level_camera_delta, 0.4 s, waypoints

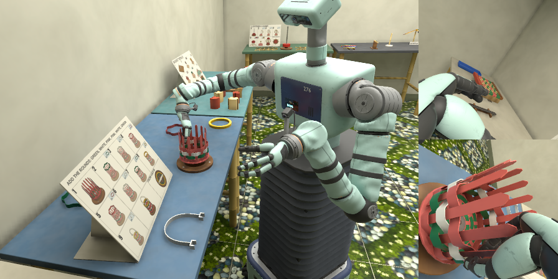R -140 539 1062, -32 94 -12, 39 1 -92, 20, tips 23 28 105, 17 47 104, 3 73 105. L 62 346 566, -98 15 9, 10 3 99, 81, tips 13 10 103, 18 -89 104, 3 -89 105. Base. Camera 641, -2 46 89, 100 5 0

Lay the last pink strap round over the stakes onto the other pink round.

R500500500500500500507t495495500i501506501m500500500 L500500500500500500500 B500500500
